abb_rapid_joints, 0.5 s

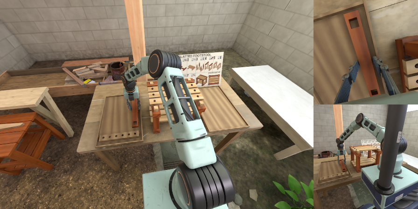R joints -5 62 26 74 -30 50 39, 598 208 759, 0 0 -100, -1 -100 0, 53. Torso joints 325. Base. Camera -3 124 1458, 65 -10 -75, -15 -99 0
MoveAbsJ [-5.0,62.4,26.0,73.9,-30.1,50.4,38.5], vmax, fine, tool0;
g_MoveTo 53.3;
Set_torso [324.9];
Set_base [0.0,0.0,0.0];

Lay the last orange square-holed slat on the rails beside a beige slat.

MoveAbsJ [-5.0,62.2,25.8,74.3,-30.2,50.0,38.5], vmax, fine, tool0;
g_MoveTo 4.0;
Set_base [0.0,-0.1,0.0];
